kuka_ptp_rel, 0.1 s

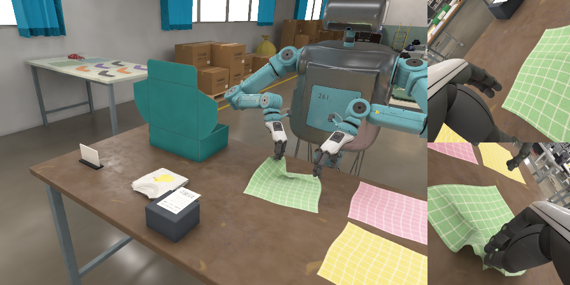R joints 39 44 -52 128 38 -70 25, 414 -115 875, 2 2 -100, 76 65 2, 0, tips 16 39 125, 24 51 126, 5 48 126. L joints 73 36 -80 118 37 -79 66, 478 80 913, 0 0 -100, -96 27 0, 81, tips 14 1 124, 22 -95 126, 4 -94 125. Torso joints 300. Base. Camera 1413 230 1395, -76 -50 -42, -56 83 3

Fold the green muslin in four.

R: PTP_REL {A1 -1.86, A2 0.45, A3 -0.58, A4 0.47, A5 -1.95, A6 1.11, A7 0.45}
L: PTP_REL {A1 0.20, A2 -0.85, A3 -0.76, A4 -0.24, A5 -0.99, A6 -1.94, A7 3.47}
